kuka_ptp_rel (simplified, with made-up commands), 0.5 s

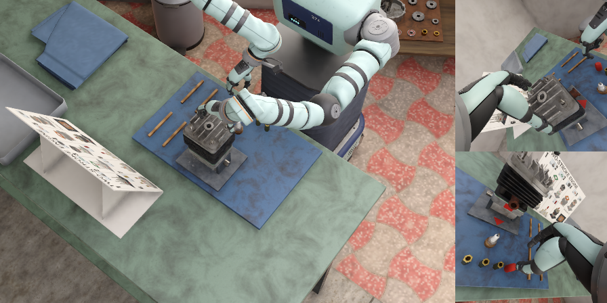R joints 127 42 -94 126 -135 111 -81, 420 -44 146, 0 0 -100, 90 -43 0, 21, tips 13 15 105, 13 61 105, 5 37 62. L joints 96 23 -17 56 122 -128 6, 605 28 269, 0 -1 -100, -7 100 -1, 81, tips 13 7 104, 17 -86 105, 4 -86 105. Torso joints 177. Base. Camera 1277 623 1719, -37 -31 -87, -62 79 -2

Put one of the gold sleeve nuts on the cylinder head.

R: PTP_REL {A1 -5.74, A2 -6.82, A3 -4.62, A4 -1.29, A5 -5.50, A6 -0.31, A7 9.55}
R: GRIP(13.2)
R: SET_thumb({thumb_x 0.1, thumb_y 5.3, thumb_z -0.2})
R: SET_index({index_x 0.8, index_y -2.1, index_z -0.2})
R: SET_middle({middle_x 0.0, middle_y -0.1, middle_z 1.6})
L: PTP_REL {A1 -8.25, A2 13.99, A3 -1.84, A4 21.91, A5 -0.38, A6 3.72, A7 20.81}
L: GRIP(80.2)
